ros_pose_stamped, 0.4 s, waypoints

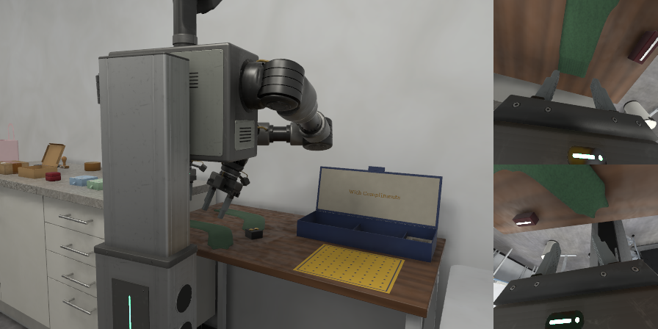R 255 29 121, -31 29 -91, -20 -95 -23, 60. L 438 266 100, 1 0 -100, -100 7 -1, 60. Base. Camera -773 -544 420, 91 40 -12, 41 -91 2
right_pose: {position: {x: 0.2552, y: 0.0285, z: 0.1206}, orientation: {x: -0.973, y: 0.079, z: 0.168, w: 0.133}}
right_gripper: {position: 0.0603}
left_pose: {position: {x: 0.4380, y: 0.2660, z: 0.0997}, orientation: {x: -0.683, y: 0.730, z: -0.001, w: 0.003}}
left_gripper: {position: 0.0597}
base: {forward: 0.0000, left: 0.0000, turn_left: 0.000}

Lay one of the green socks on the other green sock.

right_pose: {position: {x: 0.2651, y: 0.0230, z: 0.1056}, orientation: {x: -0.986, y: -0.137, z: 0.065, w: 0.062}}
left_pose: {position: {x: 0.4377, y: 0.2656, z: 0.0997}, orientation: {x: -0.683, y: 0.730, z: -0.002, w: 0.003}}
